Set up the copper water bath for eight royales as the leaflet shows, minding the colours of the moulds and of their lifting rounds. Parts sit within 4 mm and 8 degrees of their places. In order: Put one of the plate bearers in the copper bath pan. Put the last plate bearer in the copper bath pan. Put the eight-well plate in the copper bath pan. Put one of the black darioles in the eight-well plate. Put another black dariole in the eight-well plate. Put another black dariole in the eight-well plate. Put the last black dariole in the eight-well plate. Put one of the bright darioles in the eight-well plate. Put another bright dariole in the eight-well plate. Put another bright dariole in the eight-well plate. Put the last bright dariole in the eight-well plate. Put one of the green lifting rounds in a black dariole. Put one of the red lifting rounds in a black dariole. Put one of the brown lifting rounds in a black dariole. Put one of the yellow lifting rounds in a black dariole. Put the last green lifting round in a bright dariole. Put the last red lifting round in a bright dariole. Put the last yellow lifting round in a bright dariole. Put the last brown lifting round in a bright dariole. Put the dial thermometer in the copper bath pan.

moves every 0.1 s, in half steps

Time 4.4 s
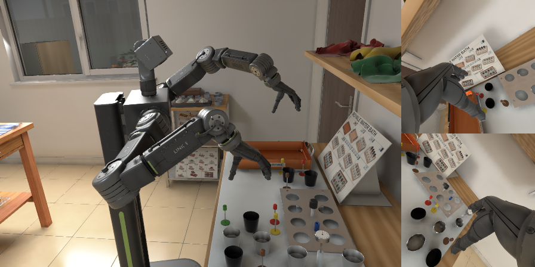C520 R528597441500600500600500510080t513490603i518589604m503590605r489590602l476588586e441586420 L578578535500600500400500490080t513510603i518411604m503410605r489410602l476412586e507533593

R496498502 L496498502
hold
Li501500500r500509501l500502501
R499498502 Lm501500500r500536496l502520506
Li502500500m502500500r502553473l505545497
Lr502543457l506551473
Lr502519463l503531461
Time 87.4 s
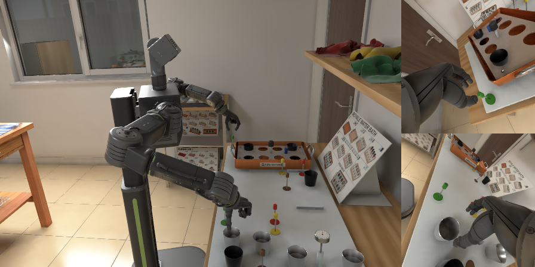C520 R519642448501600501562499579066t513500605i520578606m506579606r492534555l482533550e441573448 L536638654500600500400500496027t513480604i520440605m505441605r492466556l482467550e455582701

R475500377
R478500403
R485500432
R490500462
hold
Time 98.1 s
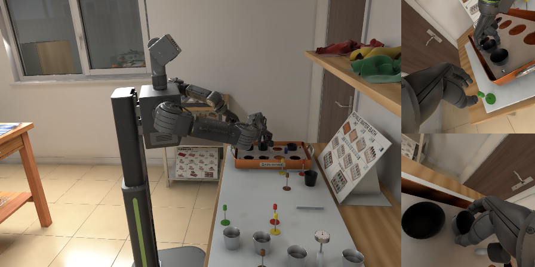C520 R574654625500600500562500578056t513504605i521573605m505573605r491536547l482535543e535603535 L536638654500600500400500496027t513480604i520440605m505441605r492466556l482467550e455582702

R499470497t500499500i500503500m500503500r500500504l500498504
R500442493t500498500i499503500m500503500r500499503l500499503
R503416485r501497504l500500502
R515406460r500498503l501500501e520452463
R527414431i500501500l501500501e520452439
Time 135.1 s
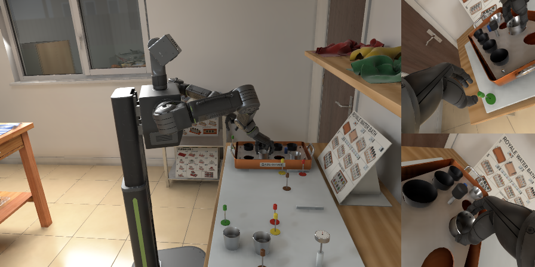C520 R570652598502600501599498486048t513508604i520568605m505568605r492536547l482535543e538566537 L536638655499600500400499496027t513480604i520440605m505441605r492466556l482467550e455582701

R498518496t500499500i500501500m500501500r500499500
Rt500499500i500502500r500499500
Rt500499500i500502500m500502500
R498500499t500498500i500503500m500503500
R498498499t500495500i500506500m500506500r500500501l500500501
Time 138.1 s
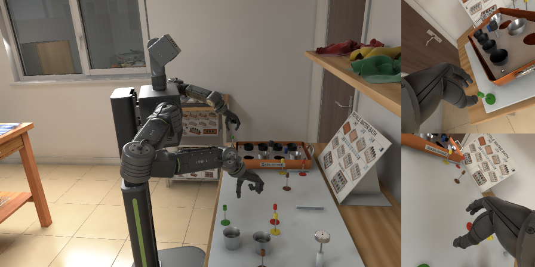C520 R534642488500600501593499537066t513500605i520578605m505578605r492534556l482533550e449584445 L536638654499600500400499496027t513480604i520440605m505441605r492466556l482467550e455583701

R433502368498482499500e388494533
R433502368500482500500e405494533
R432502369499482502500e425506532
R435502374499482502500
R441502388497482501500
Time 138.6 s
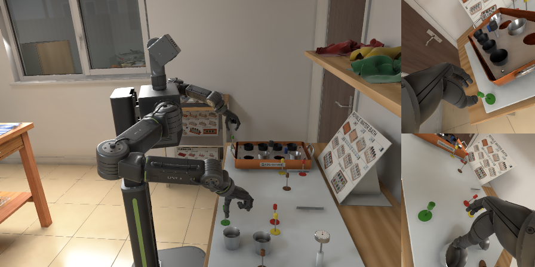C520 R521642461500600501588499548066t513500605i520578605m505578605r492534556l482533550e430584452 L536638654500600500400500496027t513480604i520440605m505441605r492466556l482467550e455582701

R454502411
R467500439500490500500
R480500465
hold
hold
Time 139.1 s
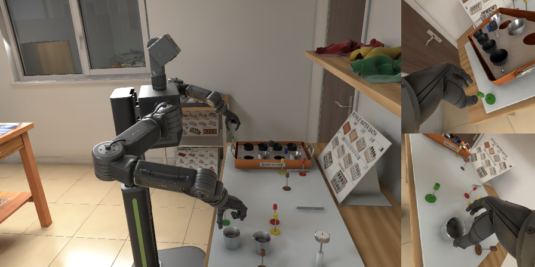C520 R515643451500600501585499553066t513500605i520578605m505578605r492534556l482533550e426586454 L536638654500600500400500496027t513480604i520440605m505441605r492466556l482467550e455582701

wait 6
R501500503
hold
hold
R499500502
hold
hold
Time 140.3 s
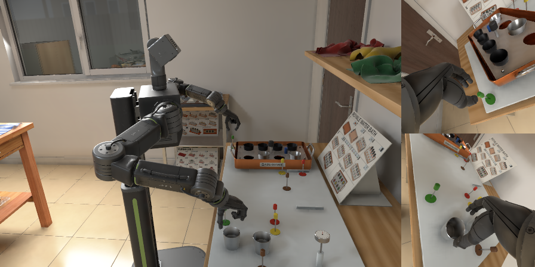C520 R516643451500600501585500553066t513500605i520578605m505578605r492534556l482533550e427586454 L536638654500600500400500496027t513480604i520440605m505441605r492466556l482467550e455582701

R497510501497500501500
R497522501
R497544501
R497558501t500503500i500498500m500497500
R497558501t500505500i500496500m500495500e508520498
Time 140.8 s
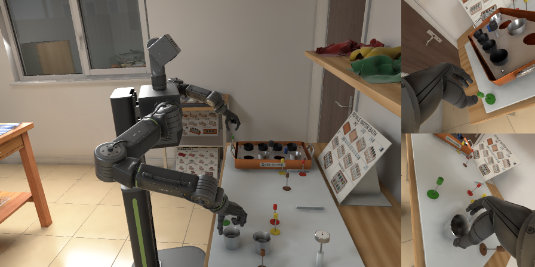C520 R515650451500600500585500553063t513501605i520577605m505577605r492534556l482533550e428587454 L536638654500600500400500496027t513480604i520440605m505441605r492466556l482467550e455582701

R497548501t500505500i500496500m500495500
R497528501t500505500i500496500m500495500
R499514502t500505500i500495500m500495500
Rt500505500m500495500
Rt500504500i500495500m500495500
Rt500499500i500495500m500501500
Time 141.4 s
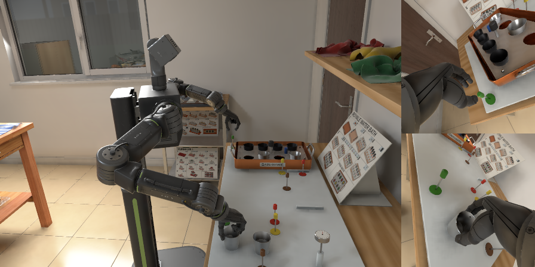C520 R515655451500600500585500553050t513507605i520569605m505570606r492534556l482533550e428589453 L536638654500600500400500496027t513480604i520440605m505441605r492466556l482467550e455583701

Rt499500500i499500500m500499500
Rt500506500i499499500m500497499r500500499
Rt501512500i499497500m500495499r500500498l500500498
Rt501514499i500495500m500494499r500500497l501500498
Rm500494499
R497496501i500494500m500493499r500500498l501500498
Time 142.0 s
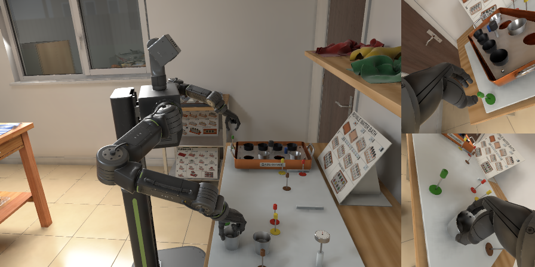C520 R515655451500600500585500553048t513509605i520570606m505570605r492534553l483533548e429589453 L536638654500600500400500496027t513480604i520440605m505441605r492466556l482467550e455583701

R497492501r500500498
R497482501r500500498l500500498
R501470506
R510462528i499494499r500500498l500500498
R520460559
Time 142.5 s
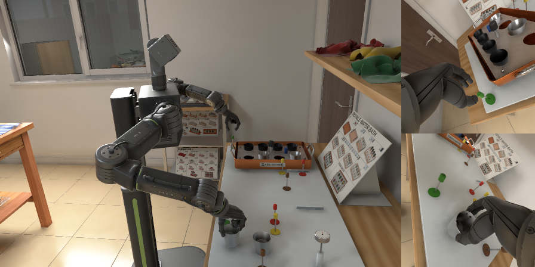C520 R516651452500600499585500553048t513509605i520569606m505569605r492533551l482533546e428588453 L536638654500600500400500496027t513480604i520440605m505441605r492466556l482467550e455583701

R532468592r500500498l500500498e519482489
R541476617e531482482
R547482631e550484476
R548486636r499501499l500501499e565484472
R548488636e578494471
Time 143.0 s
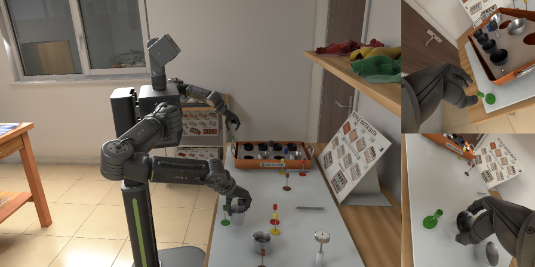C520 R524646474499600499585501553048t513508605i520569605m505569605r492534548l482533544e435584450 L536638654499600500400499496027t513480604i520440605m505441605r492466556l482467550e455583701

R548486636
R548486636
R547486638r500501499l500501499
R545486637
R545486637
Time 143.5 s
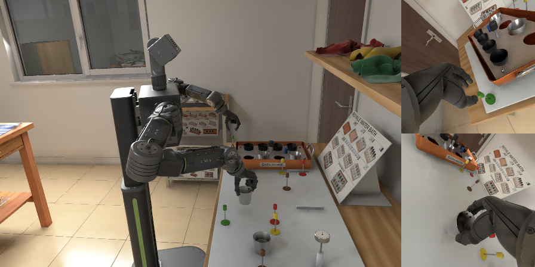C520 R534644501499600499585501553048t513508605i520569605m505569605r491535547l482535543e458583444 L536638654499600500400499496027t513480604i520440605m505441605r492466556l482467550e455582701

R542486637
R538486639
R533486641
R530486641e683464568 Le500500500
R527486642e677468588
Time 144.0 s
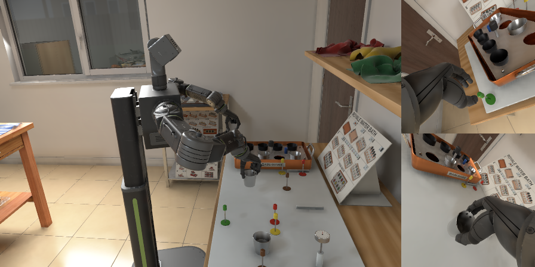C520 R542642529499600499585501553048t513508605i520569605m505569605r491535547l482535542e494578450 L536638654499600500400499496027t513480604i520440605m505441605r492466556l482467550e455582701

R523486641e666468608
R519486643
R513486644
R512486643
R512486643e599492642
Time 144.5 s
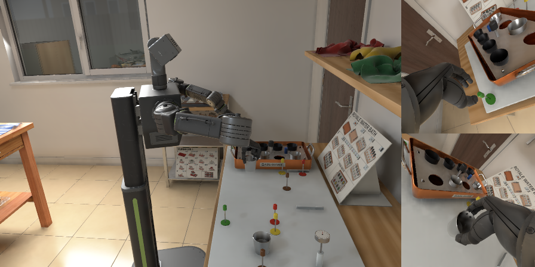C520 R547639558499600499585501553048t513508605i520569605m505569605r491535547l482535542e524573473 L536638654499600500400499496027t513480604i520440605m505441605r492466556l482467550e455582701

R512486643e584494644
R512484643e569492644 Le502498501
R513484642e555496641
R512488639t499512499i500495500r500501500e542500642
R511504623e529508626
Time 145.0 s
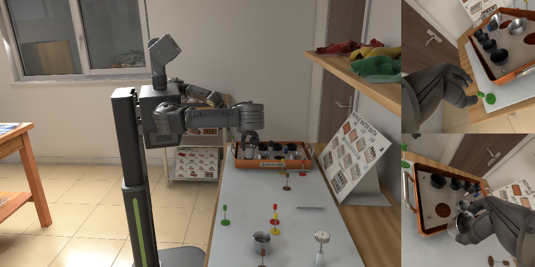C520 R550637587499600499585501553048t513508605i520569605m505569605r492535547l482535542e538572502 L536638654500600500400500496027t513480604i520440605m505441605r492466556l482467550e455582702

R508520602
R506532567
R502534533
R502524508
R499514497
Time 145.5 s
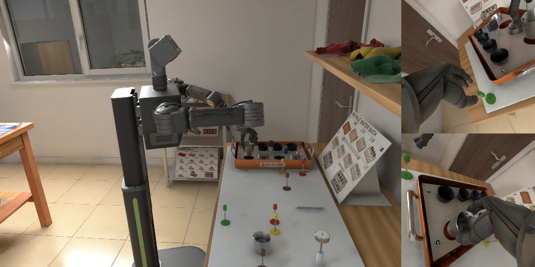C520 R551642601500600499585501553048t512509605i520569605m505569605r492536547l482535542e541576516 L536638655499600500400499496027t513480604i520440605m505441605r492466556l482467550e455582702

hold
Rt501512499
hold
hold
hold
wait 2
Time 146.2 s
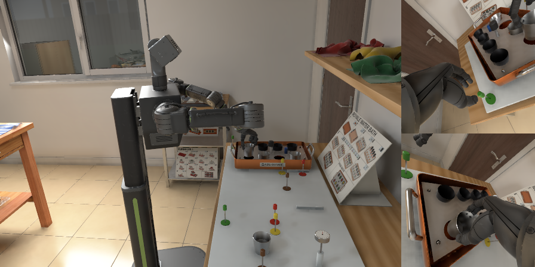C520 R551643601500600499585501553048t512509605i520569605m505569605r492536547l482535542e541577516 L536638654500600500400500496027t513480604i520440605m505441605r492466556l482467550e455582702

hold
R499498494
hold
hold
Rt502512499
hold
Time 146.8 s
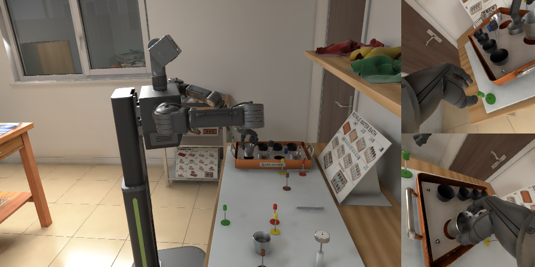C520 R551643600500600499585501553048t513509605i520569605m505569605r492536547l482535542e541577515 L536638654500600500400500496027t513480604i520440605m505441605r492466556l482467550e455582702

hold
R497508501
R497518501498500499500
R497536501
R498550499
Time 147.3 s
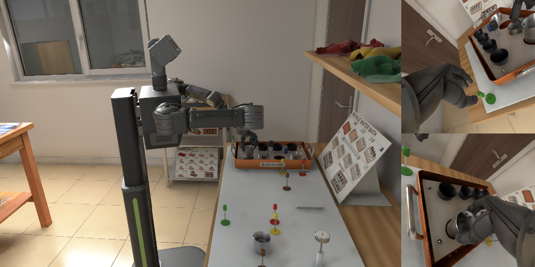C520 R551646601500600498585501553048t514509605i520569605m505569605r492536547l482535542e541578516 L536638655500600500400500496027t513480604i520440605m505441605r492466556l482467550e455582702

R498550499
R498542499t500509499i500496499m500495499
R497528498t500503500i500499500m500498500
R497518498t500499500i500501500m500501500
Rt500499500i500502500
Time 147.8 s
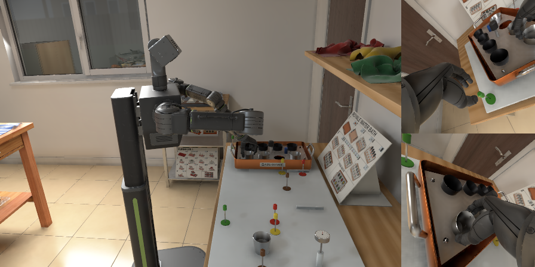C520 R551654601500600498585501553051t513507605i520570605m505570605r492536547l482535542e541584517 L536638654500600500400500496027t513480604i520440605m505441605r492466556l482467550e455582702

Rt500498500i500502500m500502500
Rt500498500i500502500m500503500
R498498499t500495500i500506500m500506500r500499501l500500501
R498486499t500495500m500506500r500498503l501498502e501488503
R498470496t500498500i500502500m500502500r500499505l500499503e501476498
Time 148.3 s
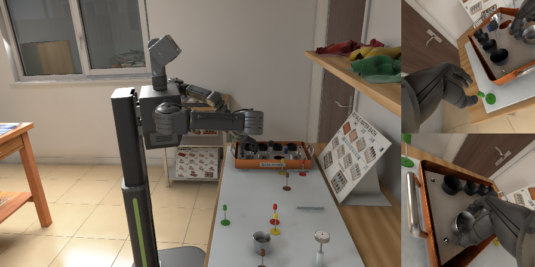C520 R551653601500600498585501553062t513502605i520576605m505577605r492534549l482534544e541584517 L536638655500600500400500496027t513480604i520440605m505441605r492466556l482467550e455582702

R498440489t499497500i500503500m500503500r500499504l500499505e502456487
R496420473l500499504e499448470
R494424438r500500502l500500503e493446435
R491444400r500500502
R488470371l501500501
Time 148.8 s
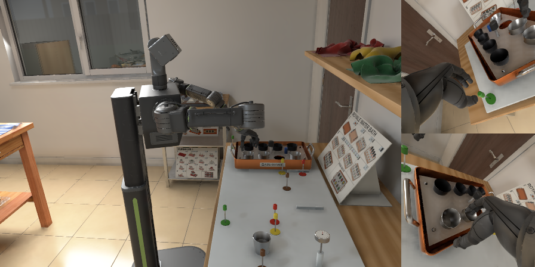C520 R550640591501600499585500553067t512499605i520579605m505579605r492534554l482533549e540575509 L536638655500600500400500496027t513480604i520440605m505441605r492466556l482467550e455582701

R487488356r500500502
R486498353e447492358
R485502350l500500501e432492355
R484504352e416498356
R484504352e401498358
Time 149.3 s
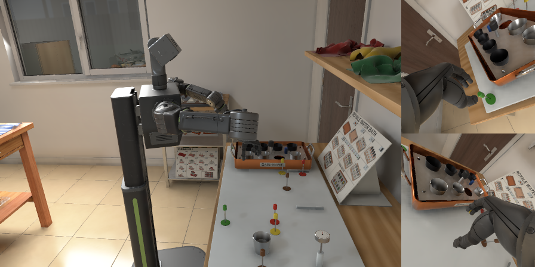C520 R548640562501600499585500553067t512499605i520579605m505579605r492534555l482533550e529573480 L536638654500600500400500496027t513480604i520440605m505441605r492466556l482467550e455582702

R485504350
R485504350
R484504352
R484504352502500501500
R485504355
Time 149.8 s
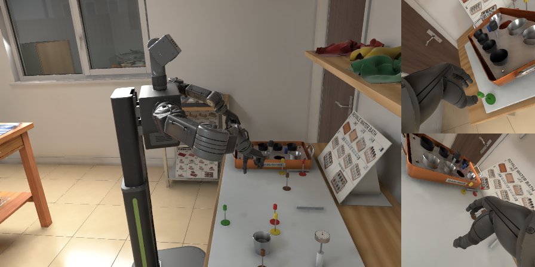C520 R545641532500600499585500553067t512499605i520579605m505579605r492534555l482533550e502576454 L536638654500600500400500496027t513480604i520440605m505441605r492466556l482467550e455582702

R486504353
R486502353
R486502353
R486502353
R486504353
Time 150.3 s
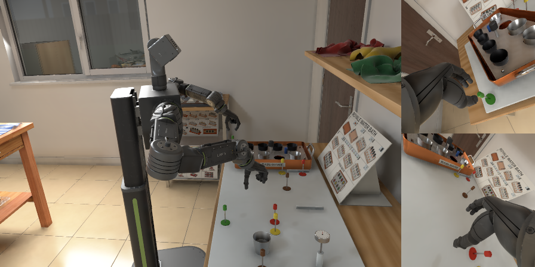C520 R543641503500600500585500553067t512499605i520579605m505579605r492534555l482533550e469583444 L536638654500600500400500496027t513480604i520440605m505441605r492466556l482467550e455582702

R486504353
R486502353e413510507
R486502353e427512508
R486502353e446512509
R486502353e458512508
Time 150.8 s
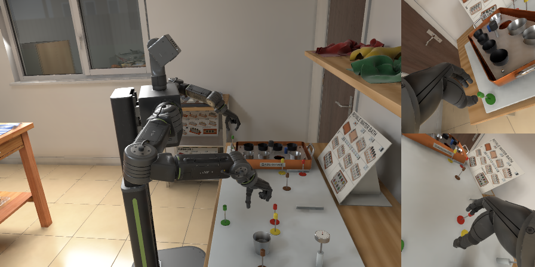C520 R540642473500600500585500553067t512499605i520579605m505579605r492534555l482533550e451585445 L536638654500600500400500496027t513480604i520440605m505441605r492466556l482467550e455582701

R487502356e474512506
R486502363e485512504
R489502374e496512502
R488502400e502510501
R492500429
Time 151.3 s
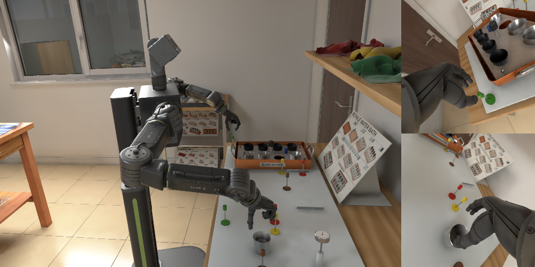C520 R538643448500600501585499553067t512499605i520579605m505579605r492534555l482533550e448588446 L536638654500600500400500496027t513480604i520440605m505441605r492466556l482467550e455582701

R495500461
hold
hold
R497498501500502500500
hold
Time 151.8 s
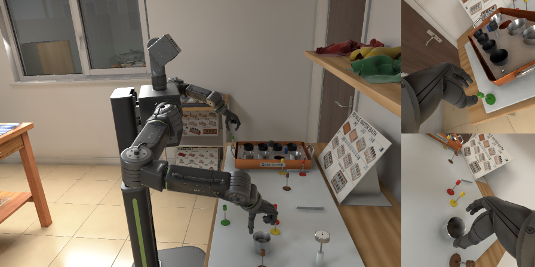C520 R538643444500600500585500553067t512499605i520579605m505579605r492534555l482533550e449588446 L536638654499600500400499496027t513480604i520440605m505441605r492466556l482467550e455582701

hold
R497498501500500500500
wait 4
R498500503
hold
hold
hold
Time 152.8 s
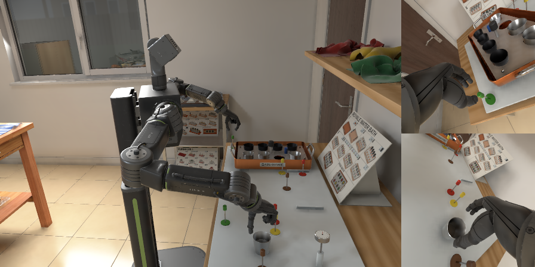C520 R538643445500600500585500552067t512499605i520579605m505579605r492534555l482533550e448588446 L536638654499600500400499496027t513480604i520440605m505441605r492466556l482467550e455582701

R499508502
R499522502
R502542501
R502558501500498500500t500502500i499497500m500497500
R502558501t500504500i499495500m500495500
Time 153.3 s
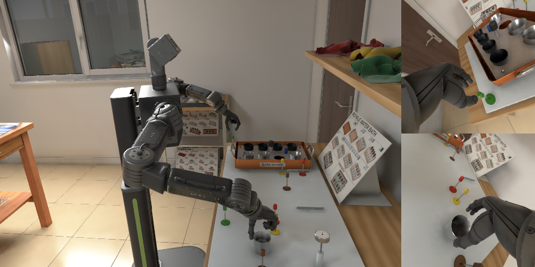C520 R539650445500600501585500553064t512500605i520577605m505577605r492534555l482533550e450588446 L536638654500600500400500496027t513480604i520440605m505441605r492466556l482467550e455582701

R500548500t500505500i500495500
R497528501t500504500i500495500m500495500
Rt500504500i500495500m500495500
Rt500504500i500495500m500495500
Rt500504500i500495500m500495500
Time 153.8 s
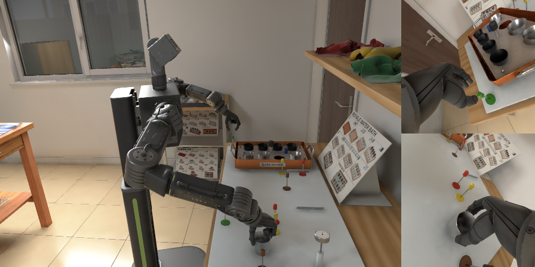C520 R539655445500600500585500553050t513506605i520569605m505570606r492534555l482533550e452589446 L536638654499600500400499496027t513480604i520440605m505441605r492466556l482467550e455582701

Rt500504500i500495500m500495500
Rt500500499i500499500m500499500
Rt500505500i500499500m500498499
Rt500511500i500497500m500496499r500500498l500500498
Rt501514500i499495500m500495499
Rm500494499r500500497l501500498
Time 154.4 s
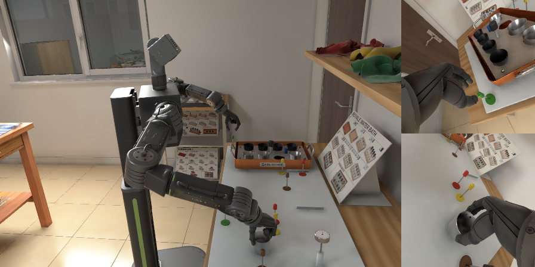C520 R539655445500600500585500553048t513508605i520568606m505569605r492534553l482533548e452589446 L536638654499600500400499496027t513480604i520440605m505441605r492466556l482467550e455582701

R499496502t501513499i499493499m500492499l501500498
R499490502r500500498
R499480502r500500498l500500498
R497464501
R499436502t500513499r500500498l500500498
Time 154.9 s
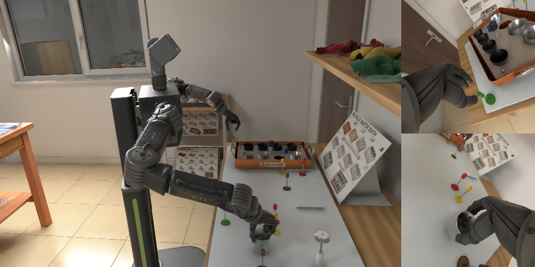C520 R539651445500600500585500553047t513508605i520567605m505568606r492534551l482533546e451588446 L536638654499600500400499496027t513480604i520440605m505441605r492466556l482467550e455582701

R502408508e484492502
R509392533r500500498l500501498e487492501
R517394560
R528420594
R536450618r500501499l500501499
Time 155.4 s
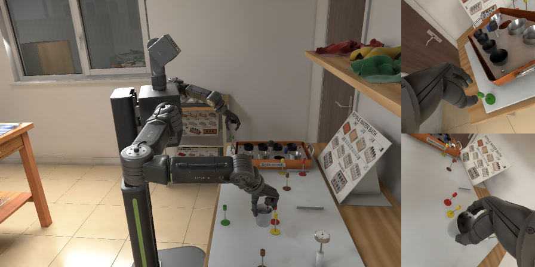C520 R542633455500600500585500553047t513508605i520567605m505568606r492534548l482534544e450586446 L536638654499600500400499496027t513480604i520440605m505441605r492466556l482467550e455582701

R542476635500500500500
R543490640
R543496643
R542498645r499501499
R542498645
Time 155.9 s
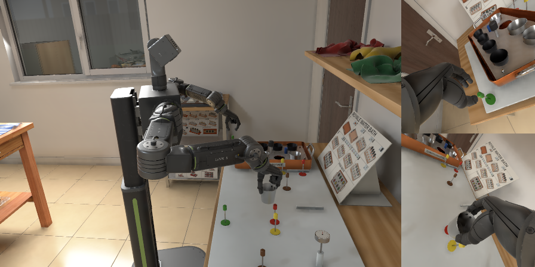C520 R551631482499600499585501553047t513508605i520567605m505568606r492535547l482535543e462581444 L536638654499600500400499496027t513480604i520440605m505441605r492466556l482467550e455582701

R542498645
R543498643
R543500643
R543500643e631482531
R543500643e634478545 Le503494502
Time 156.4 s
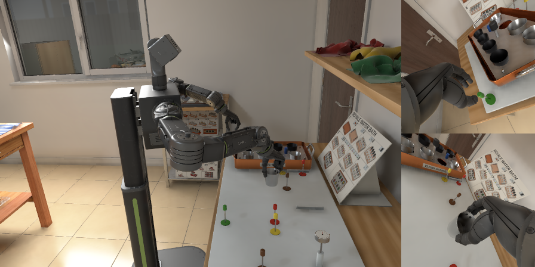C520 R561631511499600500585501553047t513508605i520567605m505568606r491535547l482535543e485578447 L536638654499600500400499496027t513480604i520440605m505441605r492466556l482467550e455582702

R543498643e634474555
R545498641
R545498641
R545498641
R543498643
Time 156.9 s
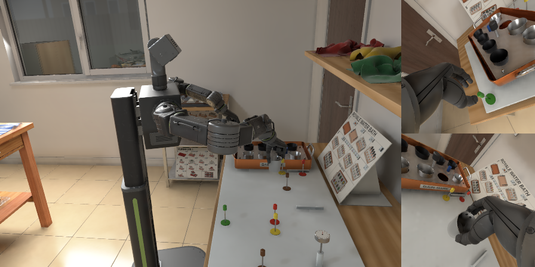C520 R570631539499600500585501553047t513508605i520567605m505568606r491535547l482535543e512574460 L536638654499600500400499496027t513480604i520440605m505441605r492466556l482467550e455581702

R545498641e608490612
R545500641e597490617
R545498641
R545498641
R545498641
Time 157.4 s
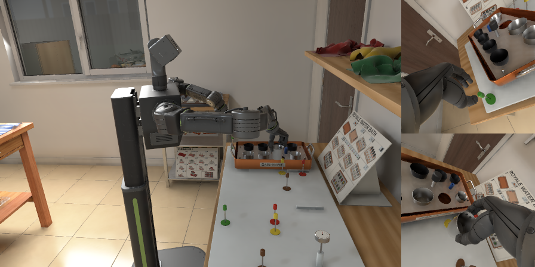C520 R579632568499600500585501553047t513508605i520567605m505568606r491535547l482535543e531573484 L536638654499600500400499496027t513480604i520440605m505441605r492466556l482467550e455581702

R546498640
R543504636e546512640
R537526620e533520626 Le500504500
R530548598e523528609
R519558561
